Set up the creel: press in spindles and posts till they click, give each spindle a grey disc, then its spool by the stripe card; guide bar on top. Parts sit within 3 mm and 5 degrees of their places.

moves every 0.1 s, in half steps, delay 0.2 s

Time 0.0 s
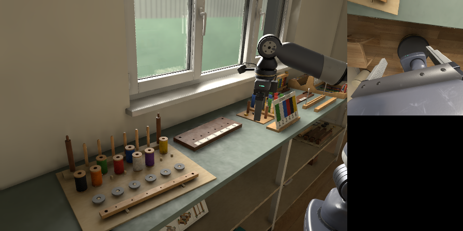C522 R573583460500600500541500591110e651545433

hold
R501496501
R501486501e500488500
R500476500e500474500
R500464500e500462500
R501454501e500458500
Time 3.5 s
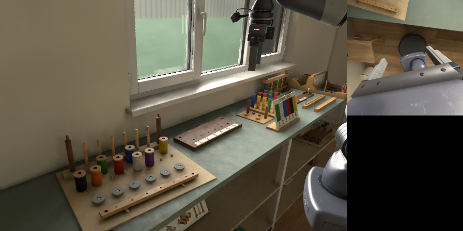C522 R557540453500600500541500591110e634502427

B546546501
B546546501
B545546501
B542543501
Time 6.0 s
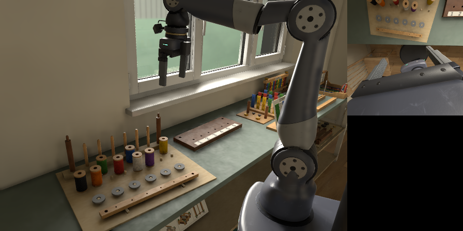C522 R496554451491599505554501584110e574502408

R471572580515526516460
R471572580515526516460
R468572580515526516460
R468572580517528515460
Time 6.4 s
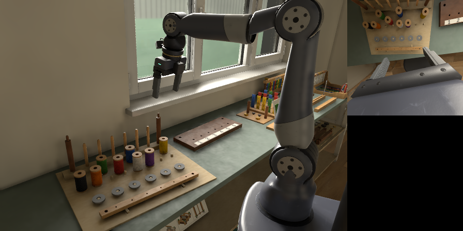C522 R489570469483597516568500573086e568503413

R468572580517528515460
R466570578518528513467
R466570578518526513500
R466572578519526512500
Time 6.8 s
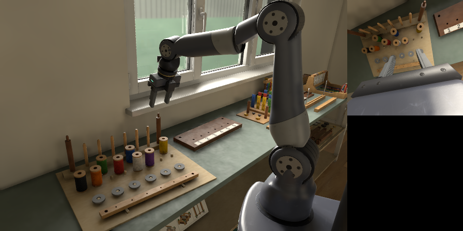C522 R483586486478592531582500558050e559507421

R468572577518526510500
R468574574517524509500
R471574571518522508500
R471576568517520506500
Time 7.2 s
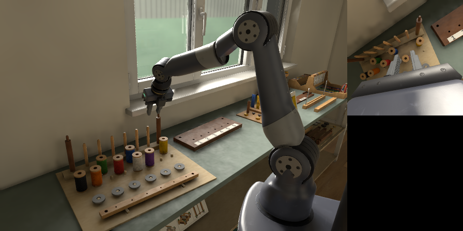C522 R476602503479586547591500540031e546514431

R472578567514518506500
R478576559513514505500
R483566549510512505500
R489550535
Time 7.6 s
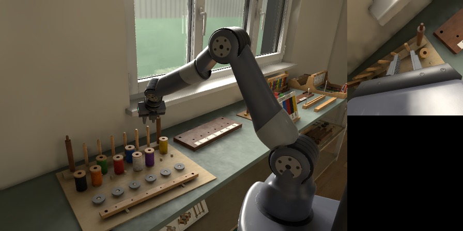C522 R470620518484579559596500527031e533526442

R495534521503502500500
R500514508
R500502503
hold
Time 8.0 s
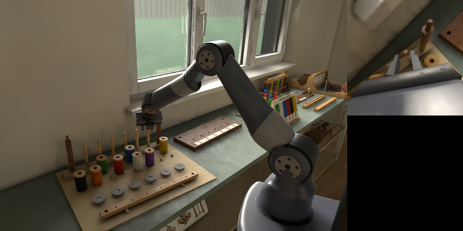C522 R468630525486577562597500523031e528533446

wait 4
R503496497
hold
hold
R503500500
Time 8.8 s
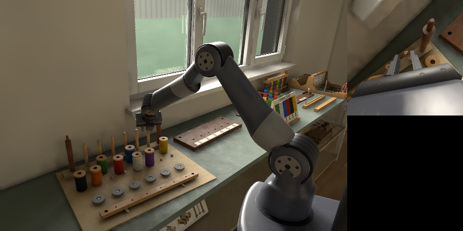C522 R468630525486577563597500523031e528533446

hold
R503506506
R502520514
R502532520500502500500
R504532521501502499500
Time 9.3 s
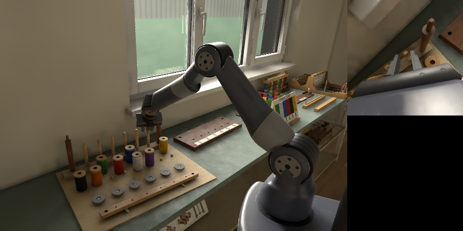C522 R468632527486577562597500523031e528534448

R502524517501500499469
R501512507
R501502501
hold
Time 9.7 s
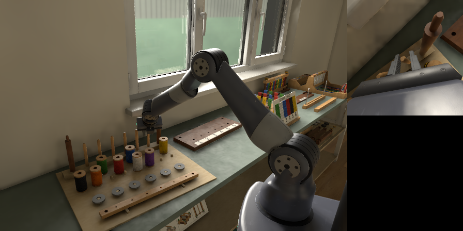C522 R468638530487577563598499522018e526539451

hold
hold
R501490499
R501478499
R501460499
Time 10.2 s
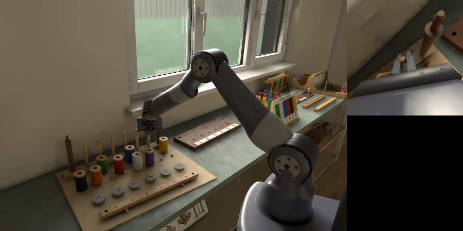C522 R468637530487577563598499522012e526538451

R504446499
R510430499500502500500
R519410496
R534402493500502500500
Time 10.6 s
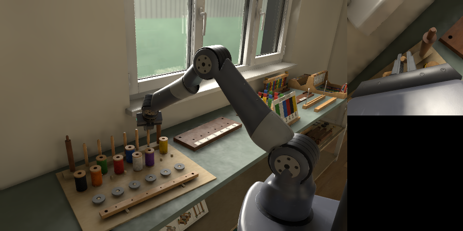C522 R469628530487576563598499522012e529533448

R554406490
R571418494500502500500
R588432497
R602452503500504500500
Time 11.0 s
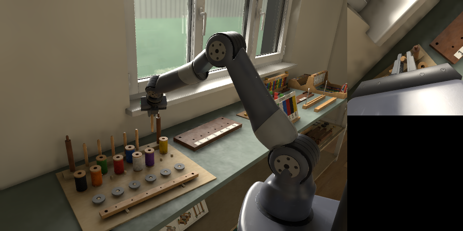C522 R477608529487576563598499521012e541520441

R607468509
R607480518500504500500
R608492525
R608500533499504499500
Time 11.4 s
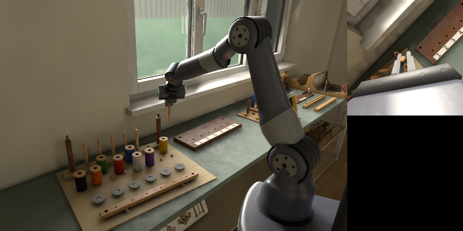C522 R499599530488576563598500519012e555512436

R605506539
R602512544500504500500
R599516550
R594520557501504499500
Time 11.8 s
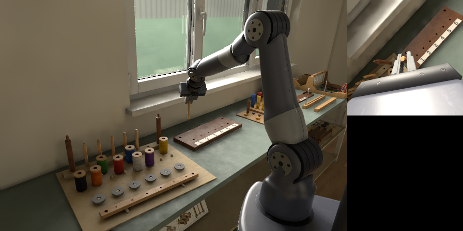C522 R522599537490577563599500517012e564510437

R589522559
R586526565500504500500
R583526568
R578528572501502499500
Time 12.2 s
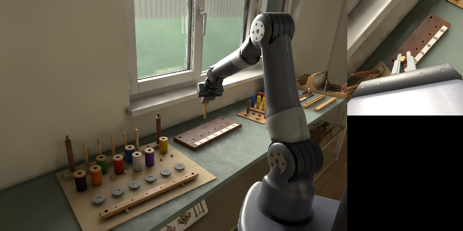C522 R543604550491577563599499514012e569513446

R575530575501504499500
R571532579
R568530581
R562532584501502499500
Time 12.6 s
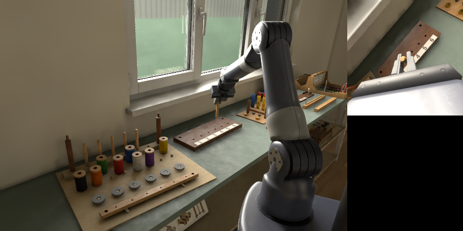C522 R560611566493577564599499512012e574522460

R558534585
R554538587501504501500
R550540585
R537540572
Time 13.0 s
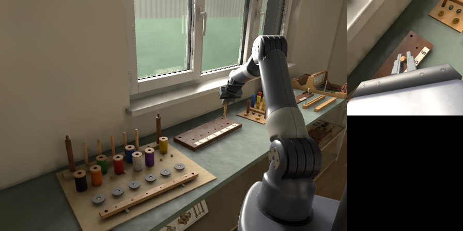C522 R573618585494577564599499511012e580536474

R522538550
R512534527
R505530509
R500518500
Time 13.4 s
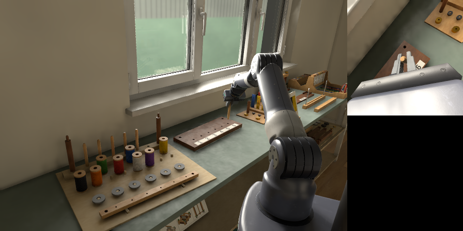C522 R580628599494577564599500510012e582549484

R499506499
hold
hold
hold
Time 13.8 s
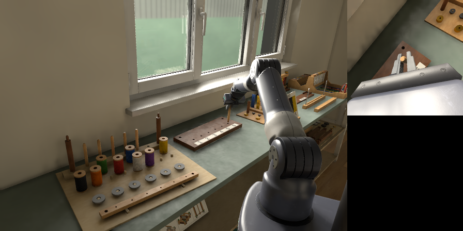C522 R581631599494576564600500510012e583551485

hold
hold
R497498497
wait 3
R500500497
R499504496499500499500
R499506496
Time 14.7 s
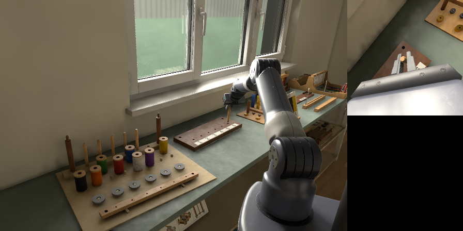C522 R581631599494576564600500510012e582551485

R499504499
R501506499
R500510497
R500518497
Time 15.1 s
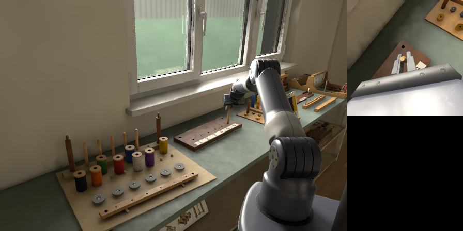C522 R580633599494577564600499510012e582552485

R499526499
R499528499
R500524497
R500524497
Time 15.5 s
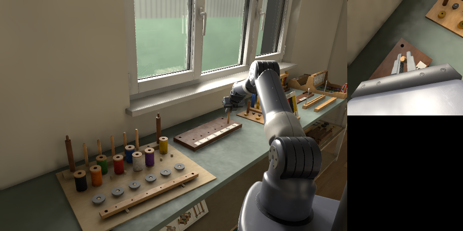C522 R580637599494577564600499510012e582554486

R500522497
R500508497
R500494497
R500492497
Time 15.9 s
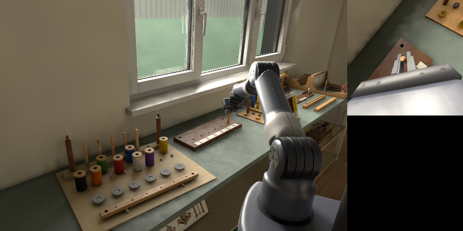C522 R581638599494576565600499510012e582554486

hold
hold
R500494497500500500510
hold
hold
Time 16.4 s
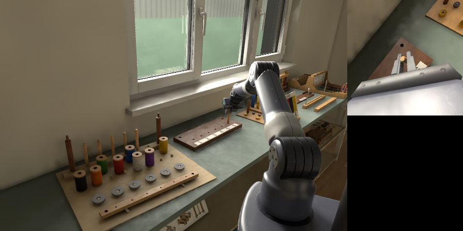C522 R581638599494577564600499510012e582554486

R500498494
R500488489
R502474482
R502462476
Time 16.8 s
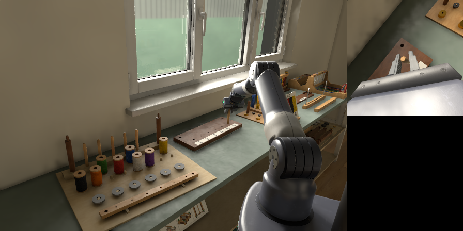C522 R581637599494577564600499510022e582552485

R501456469
R490450457500498500500
R475450444497496500500
R454456431497494500500
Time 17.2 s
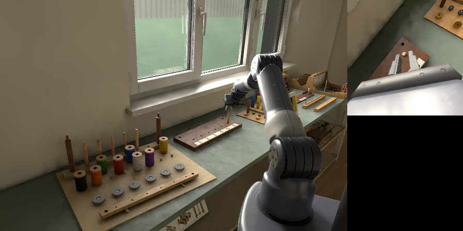C522 R581629593494577564599499510022e582542479

R437464422497492500500
R426472418497490500500
R420480421496490498509
R416486425496490498500
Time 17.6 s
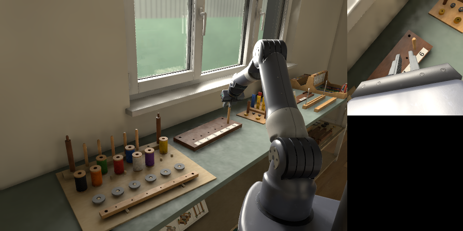C522 R569620578491578562599499515022e577528468

R413490428494488500500
R413494431494488500500
R410494431496488498500
R409496435496486498500
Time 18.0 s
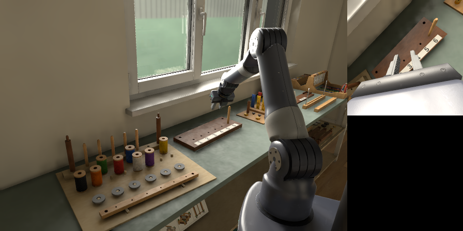C522 R551617562487580559597499523031e570521458

R407496436494486500500
R406500438494486500500
R404500439496486498500
R403502440496486498500
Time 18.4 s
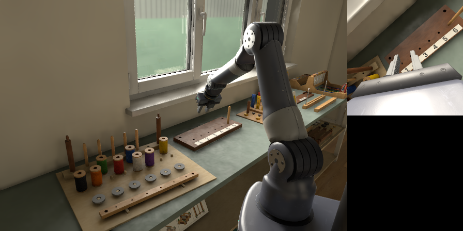C522 R531616548482582555595499533031e563518451

R403502443496486498500
R403504446496486498500
R401504447496486498500
R401506450497488500500
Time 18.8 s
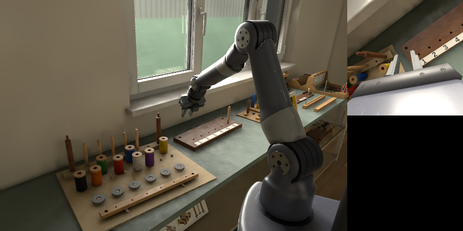C522 R509617536478584550591499542031e555517447

R400508452497488500500
R400510454496488498500
R399512457496490498500
R398514461497490500500
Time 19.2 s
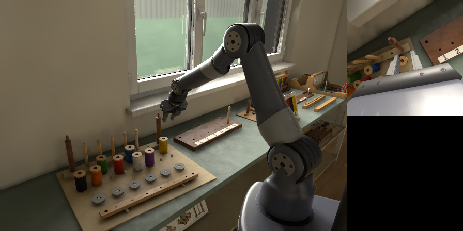C522 R487619525475585546586499550031e545521445

R401518467497490500500
R416524478
R433528487499496501500
R460528499
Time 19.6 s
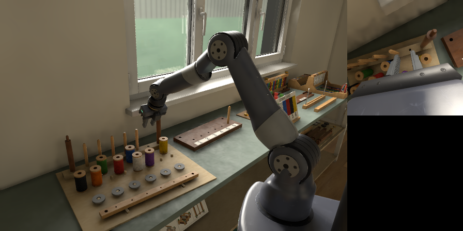C522 R465623517473587542583499556031e533528445

R483528505500498500500
R496516504
hold
R503498500
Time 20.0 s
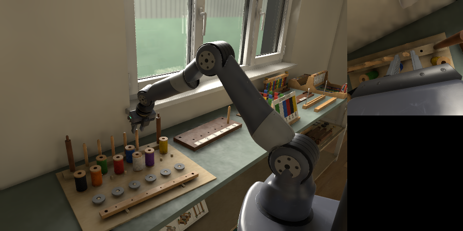C522 R457629517472587541582499557031e528533447

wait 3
R503498500
R504498502
hold
hold
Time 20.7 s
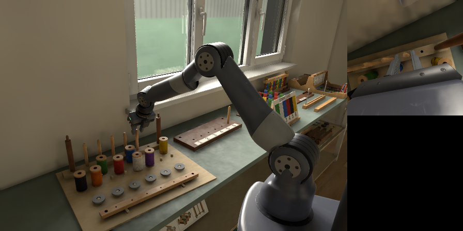C522 R457629518472587541582499557031e528533447

hold
R497516506
R494534511
R493540512
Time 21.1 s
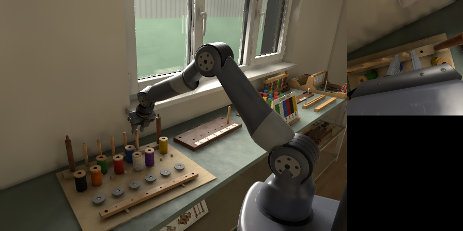C522 R457631518472587541582499557031e528534448

R493532512501500501469
R496522507
hold
hold
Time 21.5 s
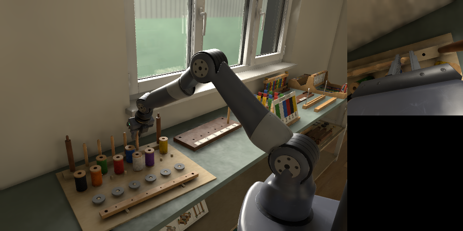C522 R455638521472587541582499557017e525540451

R503498500
hold
R503496500
R503486500
R503472500
R504456499
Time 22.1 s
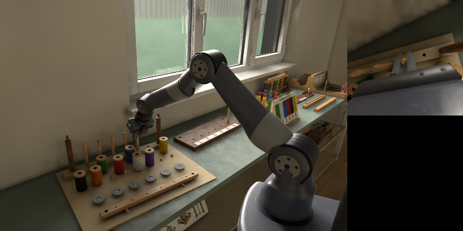C522 R455638521471586541582500557012e525539451

R511446500
R532440502500502500500
R555438506500504500500
R579444511499506499500
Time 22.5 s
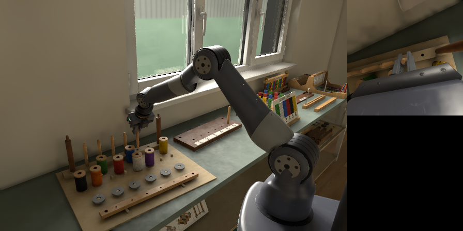C522 R457628521472586542582499557012e530533448

R593456517499508499500
R600466522500508500500
R601472526500508500500
R602478533500508500500
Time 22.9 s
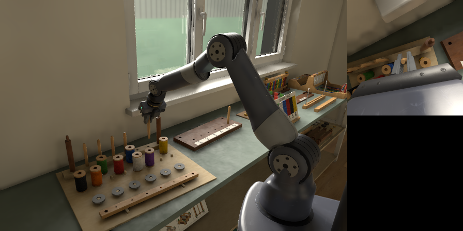C522 R474617524474587543585499553012e542523446

R601484537500508500500
R601488540500510500500
R599492541500510500500
R598494546501510499500
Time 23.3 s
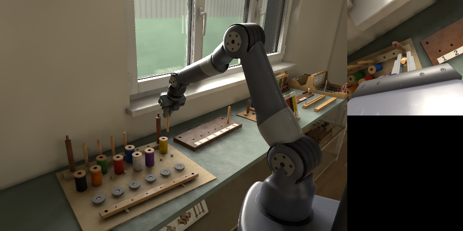C522 R496613531476587544588500548012e553518446

R596498550501510499500
R592500554499510499500
R592502557500512500500
R592506559500512500500
